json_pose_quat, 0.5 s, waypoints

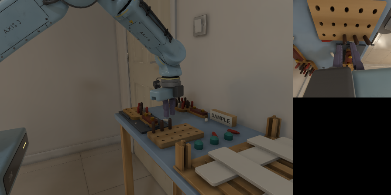R 657 -21 79, 0 -1 -100, -96 -28 0, 18. Base. Camera 342 -554 278, 38 90 -23, 92 -40 -4
{"arm": {"position": [0.657, -0.021, 0.079], "rotation": [0.002, 0.801, -0.598, 0.003], "gripper": 0.018}, "base": [0.000, 0.000, 0.000]}

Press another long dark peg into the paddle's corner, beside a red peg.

{"arm": {"position": [0.656, -0.021, 0.053], "rotation": [0.002, 0.799, -0.602, 0.003]}}
